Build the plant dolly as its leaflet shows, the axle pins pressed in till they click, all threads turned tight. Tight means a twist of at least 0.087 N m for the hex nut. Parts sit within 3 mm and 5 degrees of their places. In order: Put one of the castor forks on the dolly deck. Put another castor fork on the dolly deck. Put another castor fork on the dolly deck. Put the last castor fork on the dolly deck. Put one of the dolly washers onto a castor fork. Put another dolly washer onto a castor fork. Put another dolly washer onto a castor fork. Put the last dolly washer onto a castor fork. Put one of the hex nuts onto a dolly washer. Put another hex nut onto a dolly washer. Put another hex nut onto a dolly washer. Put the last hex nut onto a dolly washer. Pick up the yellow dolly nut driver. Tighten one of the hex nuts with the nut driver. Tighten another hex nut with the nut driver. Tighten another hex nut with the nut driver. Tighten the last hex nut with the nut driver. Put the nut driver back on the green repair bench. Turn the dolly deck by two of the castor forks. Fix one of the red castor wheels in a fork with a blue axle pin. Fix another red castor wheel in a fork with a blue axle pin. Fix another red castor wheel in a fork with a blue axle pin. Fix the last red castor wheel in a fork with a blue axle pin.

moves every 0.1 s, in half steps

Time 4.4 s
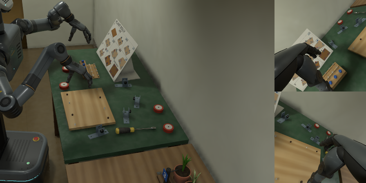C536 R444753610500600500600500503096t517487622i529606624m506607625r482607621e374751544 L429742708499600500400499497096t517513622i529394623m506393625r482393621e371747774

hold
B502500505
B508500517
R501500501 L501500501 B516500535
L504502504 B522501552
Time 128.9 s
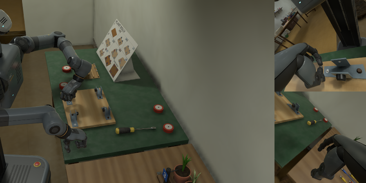C536 R456774509500600500585500552037t517509623i527583625m506544575r487540566e351711474 L426796622500600500565500576000t518466608i525445609m506455564r486457557e394745711

hold
L501500501
L500508506
L497516508
L497518508
L499516507
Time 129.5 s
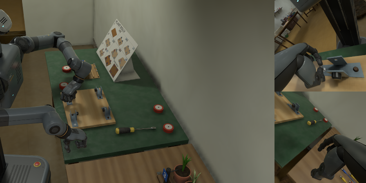C536 R456774509500600500585500552037t517509623i527583625m506544575r487540566e351711474 L426799624500600500565500576000t518466608i525445609m506455564r486457557e393746711

L500510503
hold
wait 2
L499500501
L499502501
L500504500
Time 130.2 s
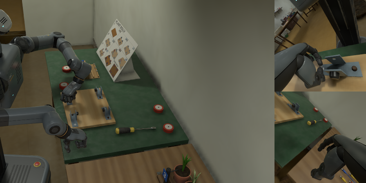C536 R456774509500600500585500552037t517509623i527583625m506544575r487540566e351711474 L426800624500600500565500576000t518466608i525445609m506455564r486457557e392747711

L499504499
L500504500
hold
L500502500
hold
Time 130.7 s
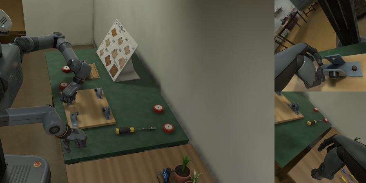C536 R456774509500600500585500552037t517509623i527583625m506544575r487540566e351711474 L426801624500600500565500576000t518466608i525445609m506455564r486457557e393747711

L499502501500508500500
L499500501500522500500
L499500499501532501500
L499502499501534501500
L499500501500534500500
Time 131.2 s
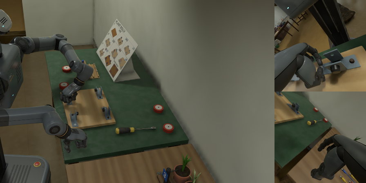C536 R456774509500600500585500552037t517509623i527583625m506544575r487540566e351711474 L425801624500600500581500558000t518466608i525445609m506455564r486457557e397748708

L499500501500534500500
L499500501500534500500
L497502500500534500500
L497502500501534501500
L497500500501536501500
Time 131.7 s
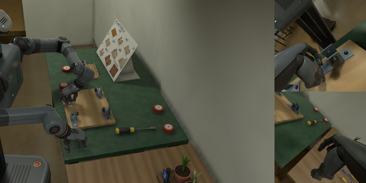C536 R456774509500600500585500552037t517509623i527583625m506544575r487540566e351711474 L425801624500600500596500529000t518466607i525446609m506455564r486457557e402750702

L499500499500536500500
L500500500501534499500
L499502501501526499500
L499502501500512500500
hold
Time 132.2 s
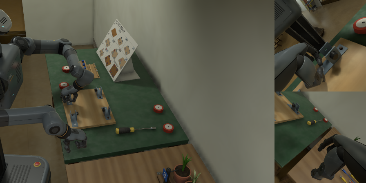C536 R456774509500600500585500552037t517509623i527583625m506544575r487540566e351711474 L425801624500600500600500507000t518466608i525446609m506455564r486457557e406750698

hold
L500498500500492500500
L500496500500484500500
L500496500500472500500
L500496500500464500500
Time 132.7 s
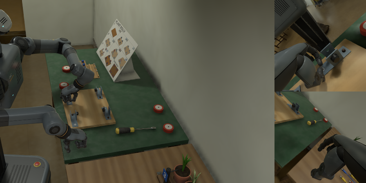C536 R456774509500600500585500552037t517509623i527583625m506544575r487540566e351711474 L425800624500600500598500519000t518466608i525446609m506455564r486457557e404750700

L501498499500456500500
L501498499500452500500
L501498499499452499500
L500498500499452499500
L500498500499456501500
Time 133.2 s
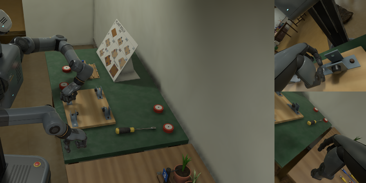C536 R456774509500600500585500552037t517509623i527583625m506544575r487540566e351711474 L425800624500600500578500562000t518466608i525446609m506455564r486457557e397749707

L500500500499462501500
L501500499499472499500e480486520
L501500501500482500500
L501498501500492500500
hold
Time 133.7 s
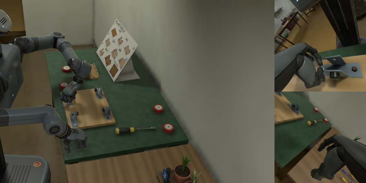C536 R456774509500600500585500552037t517509623i527583625m506544575r487540566e351711474 L426800624500600500565500576000t518466608i525446609m506455564r486457557e392747711

hold
hold
L499504499
L499506496
L500506497
L500504500
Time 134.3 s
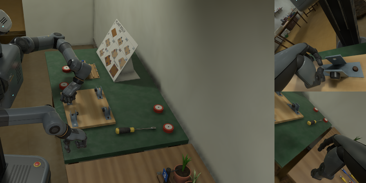C536 R456774509500600500585500552037t517509623i527583625m506544575r487540566e351711474 L426801623500600500565500576000t518466608i525446609m506455564r486457557e393748711

hold
hold
hold
L500502500500502500500
L499502501500514500500
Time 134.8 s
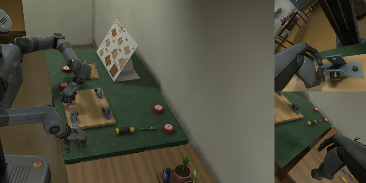C536 R456774509500600500585500552037t517509623i527583625m506544575r487540566e351711474 L425801623500600500567500574000t517466608i525446609m506455564r486457557e393748711

L499502501500528500500
L500502500500534500500
L500502500500534500500
L499500501500534500500
L499500501501536501500
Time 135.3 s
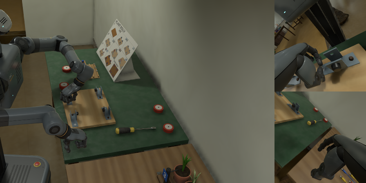C536 R456774509500600500585500552037t517509623i527583625m506544575r487540566e351711474 L425801624500600500586500550000t518466608i525446609m506455564r486457557e398750706

L500502500501536501500
L500502500500534500500
L499500501500534500500
L499500501501534499500
L500500500501534499500
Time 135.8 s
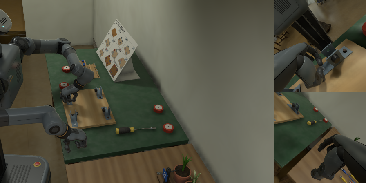C536 R456774509500600500585500552037t517509623i527583625m506544575r487540566e351711474 L425801624500600500598500520000t518466608i525445609m506455564r486457557e403751700

L500500500500532500500t500496499i500505497
L500500500500520500500
hold
hold
L500500500500492500500
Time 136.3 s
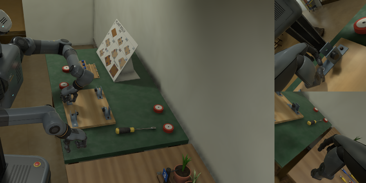C536 R456774509500600500585500552037t517509623i527583625m506544575r487540566e351711474 L425800624500600500600500508000t517466608i525446609m506455564r486457557e406751698

L500498500500484500500
L500498500500472500500
L500500500500462500500
L500500500499456501500
L500500500499454501500
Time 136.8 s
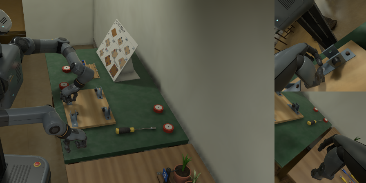C536 R456774509500600500585500552037t517509623i527583625m506544575r487540566e351711474 L425800624500600500594500535000t517466608i525447608m506455564r486457557e402751702

L501500499500452500500
L501500499500452500500
L500498500499456499500t502494497
L500498500499462499500
L500500500500472500500e483488517
